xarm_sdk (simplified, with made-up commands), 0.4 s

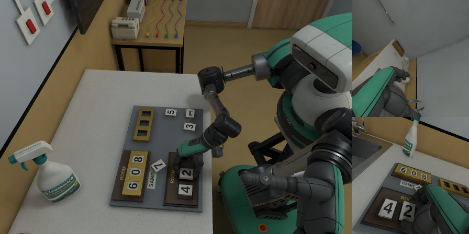R 520 82 56, 12 30 -95, 91 -42 -2, 25, tips 15 19 124, 15 74 125, 6 45 63, -10 42 56, -22 42 51. L 514 401 497, 100 -1 8, -3 -95 30, 96, tips 15 12 123, 21 -106 124, 4 -106 125, -13 -107 122, -28 -104 102. Base. Camera 641 479 823, -14 -63 -76, -98 21 0
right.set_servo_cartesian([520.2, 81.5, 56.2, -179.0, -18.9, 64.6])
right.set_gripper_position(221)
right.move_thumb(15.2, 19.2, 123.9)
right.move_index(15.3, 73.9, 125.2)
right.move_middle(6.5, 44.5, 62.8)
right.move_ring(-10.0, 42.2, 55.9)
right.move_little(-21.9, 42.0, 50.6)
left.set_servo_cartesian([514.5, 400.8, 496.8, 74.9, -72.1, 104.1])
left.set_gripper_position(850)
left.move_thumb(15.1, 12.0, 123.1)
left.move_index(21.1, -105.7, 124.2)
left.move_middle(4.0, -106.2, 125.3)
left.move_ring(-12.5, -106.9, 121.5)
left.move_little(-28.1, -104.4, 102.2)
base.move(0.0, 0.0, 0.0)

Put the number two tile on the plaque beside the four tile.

right.set_servo_cartesian([520.3, 81.0, 53.4, -179.0, -19.0, 64.3])
right.set_gripper_position(86)
right.move_thumb(16.0, 29.1, 122.2)
right.move_index(16.3, 63.3, 123.3)
right.move_middle(6.5, 44.6, 62.7)
right.move_ring(-10.5, 41.7, 56.5)
right.move_little(-21.4, 41.6, 50.8)
left.set_servo_cartesian([514.3, 399.9, 497.4, 74.8, -72.2, 104.2])
base.move(0.1, 0.0, 0.0)
